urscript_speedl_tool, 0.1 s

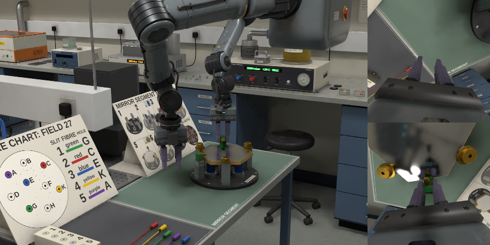R 138 578 1799, 0 100 0, -100 0 4, 23. L -50 552 1459, 0 100 0, 97 0 23, 33. Base. Camera 695, -1 27 96, 100 2 0

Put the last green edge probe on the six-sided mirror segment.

speedl(in_tool([-0.004, 0.000, 0.026, 0.00, 0.00, 0.00]), a=5) # right
rq_move(255) # right
speedl(in_tool([0.000, 0.000, 0.000, 0.00, 0.00, 0.00]), a=5) # left
rq_move(166) # left
set_base([0.000, 0.000, 0.00])
